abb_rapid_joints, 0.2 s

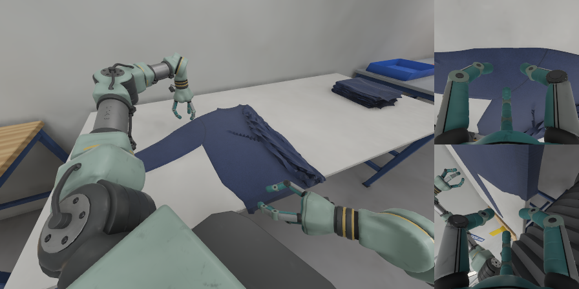R joints 55 34 -63 133 -117 62 35, 327 68 86, -9 87 -49, -84 -33 -44, 50, tips 0 -33 146, 28 17 146, -29 16 146. L joints 111 65 -118 59 -111 106 -11, 487 608 79, 0 0 -100, 86 51 0, 55, tips 0 35 147, 31 -18 147, -30 -18 147. Torso joints 267. Base. Head 41 43. Camera 88 56 487, 55 47 -68, 65 -76 0
T_ROB_R: MoveAbsJ [55.3,33.6,-62.6,133.2,-117.1,62.0,35.3], vmax, fine, tool0;
T_ROB_R: g_MoveTo 49.6;
T_ROB_R: Set_thumb [0.0,-32.6,146.4];
T_ROB_R: Set_index [28.5,16.5,146.2];
T_ROB_R: Set_middle [-28.6,16.1,146.5];
T_ROB_L: MoveAbsJ [111.5,64.9,-118.1,58.8,-111.3,105.5,-11.5], vmax, fine, tool0;
T_ROB_L: g_MoveTo 54.6;
T_ROB_L: Set_thumb [0.0,35.5,146.7];
T_ROB_L: Set_index [30.6,-17.6,146.6];
T_ROB_L: Set_middle [-30.4,-17.5,146.6];
Set_torso [266.6];
Set_base [0.0,0.0,0.0];
Set_head [40.5,43.0];

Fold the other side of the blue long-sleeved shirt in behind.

T_ROB_R: MoveAbsJ [45.6,36.9,-60.4,131.0,-109.5,51.8,24.5], vmax, fine, tool0;
T_ROB_R: g_MoveTo 49.8;
T_ROB_R: Set_thumb [0.0,-33.2,146.2];
T_ROB_R: Set_index [28.1,16.3,146.4];
T_ROB_R: Set_middle [-28.9,16.2,146.5];
T_ROB_L: MoveAbsJ [109.6,65.0,-117.4,59.0,-110.5,103.6,-10.5], vmax, fine, tool0;
T_ROB_L: Set_thumb [0.0,35.1,147.0];
T_ROB_L: Set_index [30.4,-18.1,146.7];
T_ROB_L: Set_middle [-31.2,-17.7,146.5];
Set_base [0.0,0.3,0.0];
